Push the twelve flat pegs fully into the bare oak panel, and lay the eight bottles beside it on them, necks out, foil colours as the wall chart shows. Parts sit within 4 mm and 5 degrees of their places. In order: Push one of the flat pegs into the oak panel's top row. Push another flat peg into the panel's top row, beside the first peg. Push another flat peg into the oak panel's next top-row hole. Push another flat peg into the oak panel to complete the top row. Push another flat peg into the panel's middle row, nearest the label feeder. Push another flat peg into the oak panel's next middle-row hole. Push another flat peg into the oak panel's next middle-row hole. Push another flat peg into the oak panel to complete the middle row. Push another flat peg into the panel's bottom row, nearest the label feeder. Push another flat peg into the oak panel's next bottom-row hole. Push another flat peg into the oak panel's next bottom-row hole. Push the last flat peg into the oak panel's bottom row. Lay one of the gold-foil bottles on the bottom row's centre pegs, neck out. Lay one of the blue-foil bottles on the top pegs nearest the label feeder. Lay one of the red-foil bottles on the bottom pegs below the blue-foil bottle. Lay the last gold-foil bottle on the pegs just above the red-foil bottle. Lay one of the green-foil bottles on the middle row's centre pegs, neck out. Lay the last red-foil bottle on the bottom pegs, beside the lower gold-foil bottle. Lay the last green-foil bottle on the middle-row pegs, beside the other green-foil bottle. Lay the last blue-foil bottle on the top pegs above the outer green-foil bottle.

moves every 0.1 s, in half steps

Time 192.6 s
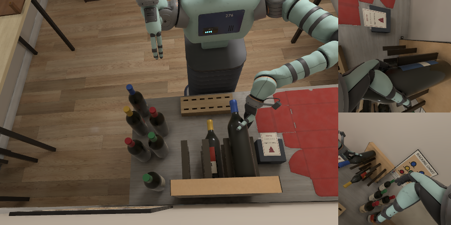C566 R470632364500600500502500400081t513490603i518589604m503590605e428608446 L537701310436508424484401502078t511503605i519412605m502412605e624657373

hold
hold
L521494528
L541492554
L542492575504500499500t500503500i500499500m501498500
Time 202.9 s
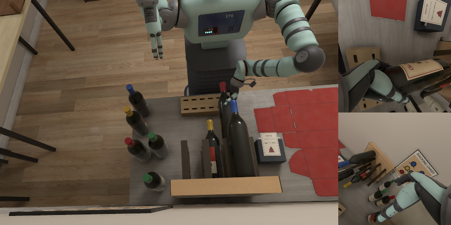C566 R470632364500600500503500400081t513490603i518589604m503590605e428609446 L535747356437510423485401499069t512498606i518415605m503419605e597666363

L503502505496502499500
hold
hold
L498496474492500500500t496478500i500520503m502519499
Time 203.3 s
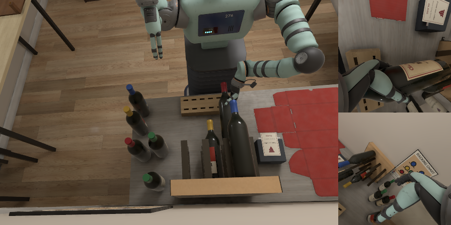C566 R470632364500600500502500400081t513490603i518589604m503590605e428609446 L536748357437511423484401499069t512498606i518415605m502419605e597667364

L498500447490502500500
L501500432492502500500
L502498426e507492503
L503496423494500499500e513498503
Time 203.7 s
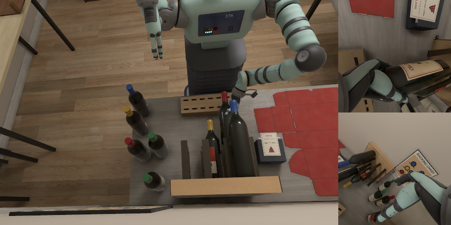C566 R470632364500600500502500400081t513490603i518589604m503590605e428609446 L535749342436508424485401502069t511498606i518415605m503419605e598665364

L505496423e509500502
L504496425
L504498425
L504496427
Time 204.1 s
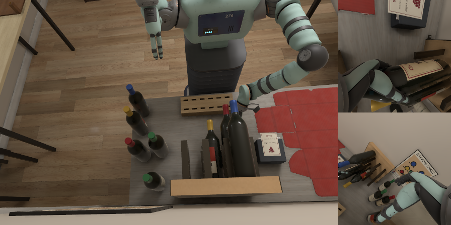C566 R470632364500600500502500400081t513490603i518589604m503590605e428609446 L535751325436508424485401503069t511498606i518415605m503419606e598664364

L503496434
L504496444t497479500i499521503
L504498456
L503498469494498499500
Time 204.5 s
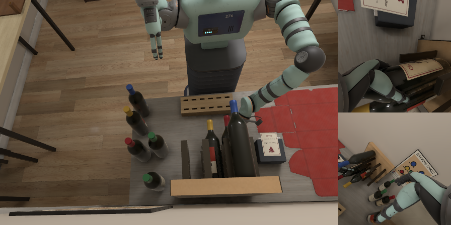C566 R470632364500600500502500400081t513490603i518589604m503590605e428609446 L536752311436508424485401503069t512498606i517415605m503419606e596665363

L502502481t498484501i499516503m502514500
L500506492494500499500t498495500i500505501m501505500
L499506496492500500500t499499500i501499500m500499500
L497506497t499499501i501498500m500498500
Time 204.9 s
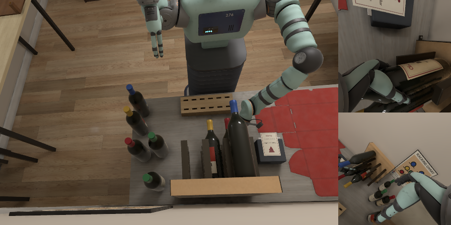C566 R471631365500600500503500400081t513490603i518589604m503590605e428608446 L537753309436506423485401506072t513501605i517414605m502419606e596669363

Lt499500500i501499500m500497500
L498502498t499499500i500501500m500497500
Lt499496501i499500500m500496500
L498502500502500500500t499493502i500501500m500497500
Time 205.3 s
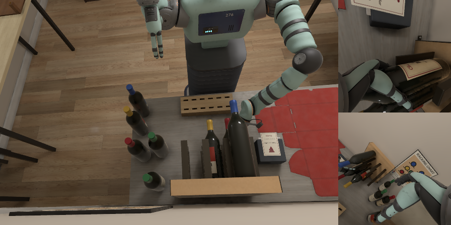C566 R470632365500600500503500400081t513490603i518589604m503590605e428608446 L537753309436505423484401507081t512509603i517410604m502415606e596669363

L498502502506500499500t499492502
L499502506508500500500t499493502
L502500510506500501500t499494501
Lt499494501
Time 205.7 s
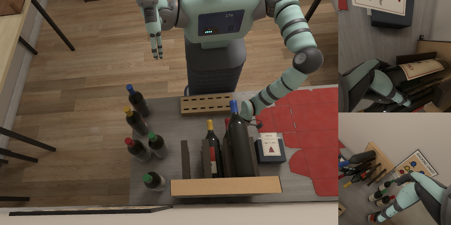C566 R470632364500600500502500400081t513490603i518589604m503590605e428608446 L537753309436508424484401503079t512504605i518412604m502413606e596668363

L501502506502500500500
Lt499496501
hold
L504502507
L518500525t498495501
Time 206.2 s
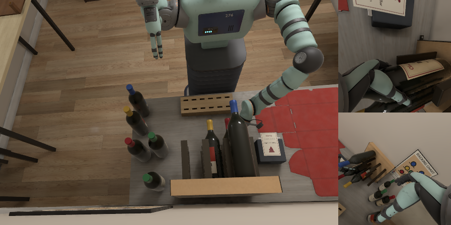C566 R470632365500600500502500400081t513490603i518589604m503590605e428608446 L537753309436508424484401503079t513504605i518412604m502413606e596667363

L537498547
L557490563
L569480570500498502500t499498500e585488524
L572458553495492505500t501505499i500499500m501497500e589486531
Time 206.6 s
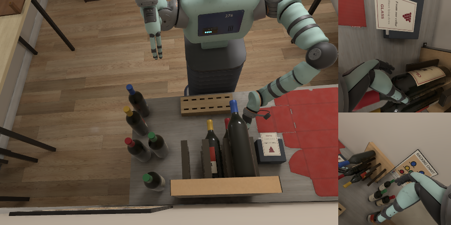C566 R470632364500600500503500400081t513490603i518589604m503590605e428608446 L548751321436508423484401503074t511499606i518412604m502413606e610664367

L570436529490484509500t502509498
L562424512487478513500t502509498
L557422499483476516500t501506498
L555418490481476515500t500504499
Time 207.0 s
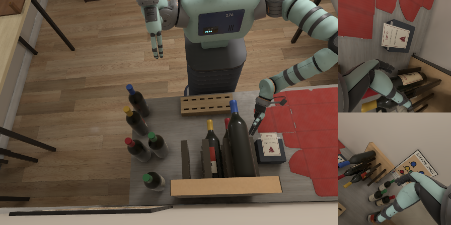C566 R470632365500600500503500400081t513490603i518589604m503590605e428608446 L562735324448495415492401511081t513508604i518411604m503411606e626659375

L552416486481478515500
L551416482481482515500e541470538
L550414478482484512500
L550414474482486510500
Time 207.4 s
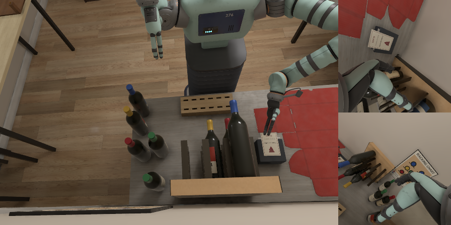C566 R470632364500600500503500400081t513490603i518589604m503590605e428608446 L574716319462478410499403524081t512511603i518411604m503411606e635651383

L547414471482490510500
L544412469481494508500
L544412469481496506500
L542408476480498502500
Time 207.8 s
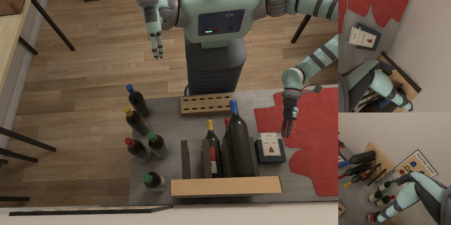C566 R470632365500600500503500400081t513490603i518589604m503590605e428608446 L584696311469464412503407537081t512511603i518411604m503411606e642646393

L537406483480500501500e520470543
L536404494481504498500
L533400503482506494500
L533400509482508492500
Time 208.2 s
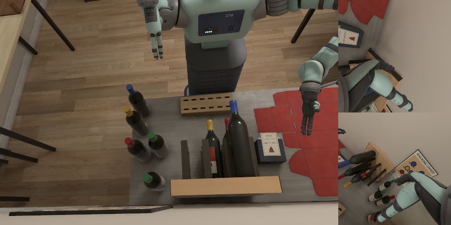C566 R470632364500600500503500400081t513490603i518589604m503590605e428608446 L592675309466453419502413550081t512511603i518411604m503411606e648640404

L533400509483508489500
L534402507485508489500
L532404505488508491500
L527418500492504494500
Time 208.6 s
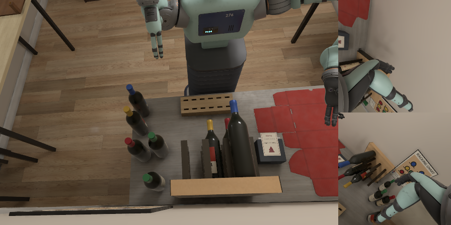C566 R470632365500600500503500400081t513490603i518589604m503590605e428608446 L600654311457447427500419559081t512511603i518411604m503411606e652637417

L520436496497502497500
L510460498
hold
L500494502
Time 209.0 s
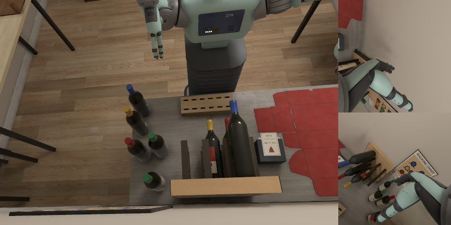C566 R470632364500600500502500400081t513490603i518589604m503590605e428608446 L602645310455447428499420560081t512511603i518411604m503411606e652636420

hold
hold
B500495500
B500483500
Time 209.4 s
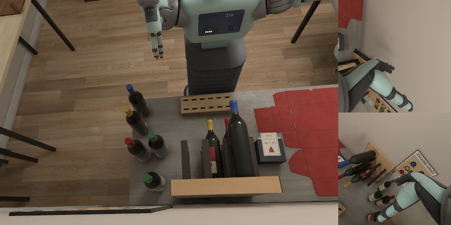C566 R470631364499600500502500400081t513490603i518589604m503590605e427608446 L603645310456447428499420560081t512511603i518411604m503411606e651636420

B500469500
B500458500
B500449500
B500442500
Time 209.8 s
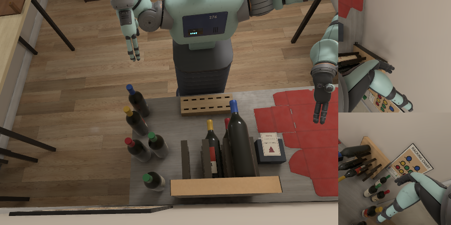C566 R448632364500600500502500400081t513490603i518589604m503590605e408609446 L580645309455447428499420560081t512511603i518411604m503411606e633635419

B499440500
B499443500
B500448500
B500457500
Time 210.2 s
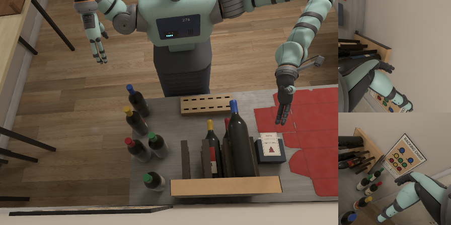C566 R423632364500600500503500400081t513490603i518589604m503590605e384608445 L555645309455447428499420560081t512511603i518411604m503411606e609636419

B500468501
B500481500
hold
hold
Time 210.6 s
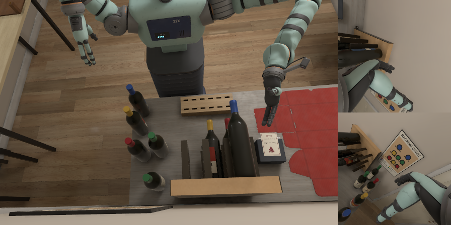C566 R416632363500600500503500400081t513490603i518589604m503590605e376608445 L549645309455447428499420560081t512511603i518411604m503411606e599636419

hold
hold
hold
hold
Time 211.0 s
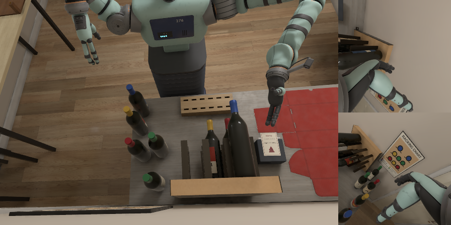C566 R418632363500600500503500400081t513490603i518589604m503590605e375608445 L550645309456447428499420560081t512511603i518411604m503411606e599636419

hold
hold
hold
hold
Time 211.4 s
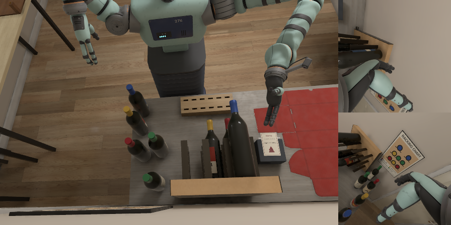C566 R418632363500600500503500400081t513490603i518589604m503590605e375608445 L550645309455447428499420560081t512511603i518411604m503411606e599636419

R497498503500498500500
R482500500498492502500
R461502501497482505500e474518502
R444506498496470509500e462528505
